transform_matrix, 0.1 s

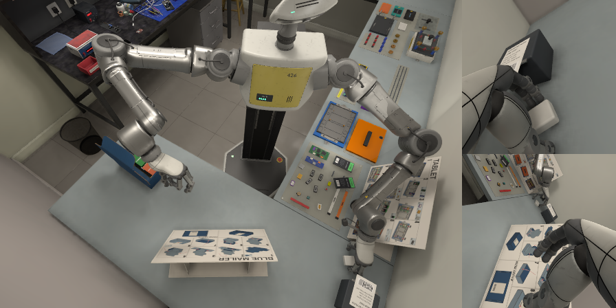R 539 -343 332, 33 -4 -94, 15 99 1, 59, tips 12 13 134, 26 88 135, 7 89 135, -11 43 71. L 688 379 19, 8 0 -100, -100 -3 -8, 64, tips 12 -11 134, 26 -91 136, 7 -91 135, -11 -43 71. Base. Camera 815 -124 1092, -48 -5 -87, -9 100 0
right matrix: -0.932 0.145 0.333 0.539 0.140 0.989 -0.039 -0.343 -0.335 0.010 -0.942 0.332; gripper: 0.059; thumb: 0.012 0.013 0.134; index: 0.026 0.088 0.135; middle: 0.007 0.089 0.135; ring: -0.011 0.043 0.071
left matrix: 0.028 -0.996 0.083 0.688 -1.000 -0.029 0.000 0.379 0.003 -0.083 -0.997 0.019; gripper: 0.064; thumb: 0.012 -0.011 0.134; index: 0.026 -0.091 0.136; middle: 0.007 -0.091 0.135; ring: -0.011 -0.043 0.071
base: 0.000 0.000 0.000

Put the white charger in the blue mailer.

right matrix: -0.932 0.145 0.333 0.539 0.141 0.989 -0.039 -0.343 -0.335 0.011 -0.942 0.332; thumb: 0.012 0.012 0.134
left matrix: 0.028 -0.996 0.083 0.688 -1.000 -0.028 0.000 0.379 0.003 -0.083 -0.997 0.019; gripper: 0.062; thumb: 0.012 -0.013 0.134; index: 0.026 -0.090 0.136; middle: 0.007 -0.089 0.135; ring: -0.011 -0.044 0.071
